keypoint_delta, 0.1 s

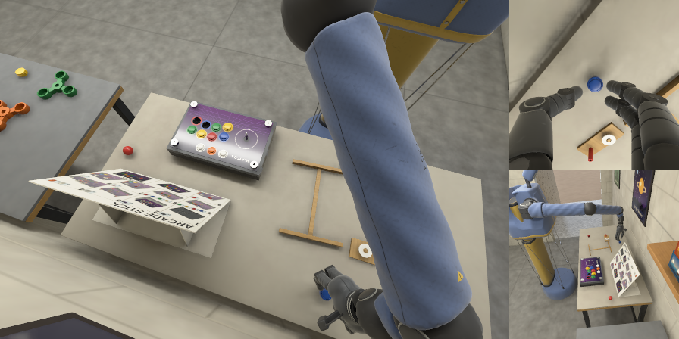R 198 698 -66, 0 100 1, -41 -1 91, 40, tips 0 -32 177, 15 31 178, -15 31 178. Base. Camera 765, -1 92 40, 100 1 0

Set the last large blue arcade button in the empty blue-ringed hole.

R499502500502500496498500504t500499499i500500500m500500500 B500500500
